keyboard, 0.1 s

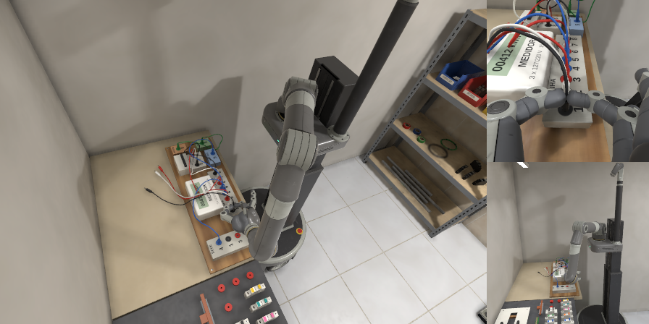R 68 1016 601, -37 42 83, 91 0 41, 0, tips 0 -15 158, 30 100 174, 0 9 159, -30 103 173. Base. Camera 1952, 8 76 64, 99 -11 0

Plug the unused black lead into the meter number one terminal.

> f2 x1 index 0 -2 1 middle 0 -1 -1
